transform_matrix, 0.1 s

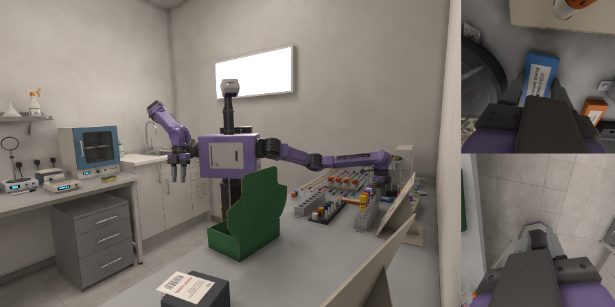R 437 -135 986, 17 -1 -99, -4 -100 0, 34. L 8 803 815, -5 3 -100, 84 -54 -5, 56. Base. Camera 1446 418 1262, -95 -28 -14, -28 96 -4
right matrix: 0.986 -0.036 0.165 0.437 -0.036 -0.999 -0.006 -0.135 0.165 0.000 -0.986 0.986; gripper: 0.034
left matrix: 0.538 0.842 -0.045 0.008 0.843 -0.537 0.027 0.803 -0.002 -0.053 -0.999 0.815; gripper: 0.056
base: 0.000 0.000 0.000

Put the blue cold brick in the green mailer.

left matrix: 0.538 0.842 -0.045 0.010 0.843 -0.537 0.028 0.801 -0.001 -0.053 -0.999 0.834; gripper: 0.050
